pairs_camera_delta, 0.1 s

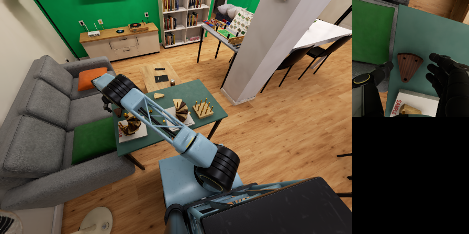R -533 -82 1055, 0 56 83, 84 -45 30, 89, tips 0 -57 176, 30 55 178, 0 55 178, -30 56 178. Base. Camera 1638, 0 -56 -83

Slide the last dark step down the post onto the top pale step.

position x=+0 y=+13 z=+19 rotation rx=+0.1 ry=-0.2 rz=-0.1 grip=-17 thumb thumb_x=+0 thumb_y=+7 thumb_z=+0 index index_x=+0 index_y=-12 index_z=+0 middle middle_x=+0 middle_y=-11 middle_z=+0 ring ring_x=+0 ring_y=-12 ring_z=+0 | base forward=+0 left=+0 turn_left=+0.0
